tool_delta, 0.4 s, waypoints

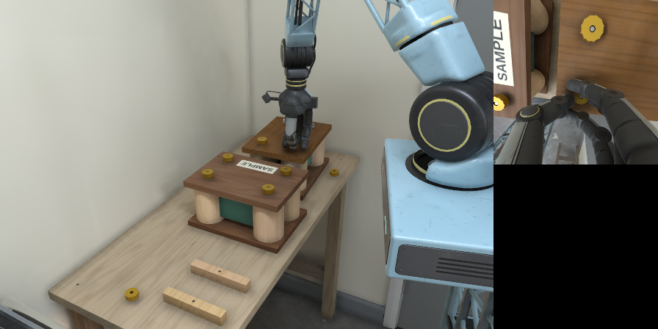R 133 576 1229, 0 100 -1, 37 1 93, 22, tips 0 -14 174, 30 -7 172, 0 32 179, -30 -8 172. Base. Camera 754, -1 47 88, 100 3 0

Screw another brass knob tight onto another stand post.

R501500500499500521485t500517492i500499500m500474492r500499500 B500500500
